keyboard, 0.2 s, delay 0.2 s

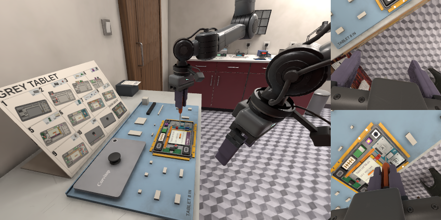R 59 272 566, -1 100 0, 71 0 70, 16. L 167 257 285, -16 96 23, 82 0 58, 94. Base. Camera 395, -1 47 88, 100 1 0

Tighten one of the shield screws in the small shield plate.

R> d6 r1 s1 q23 x1
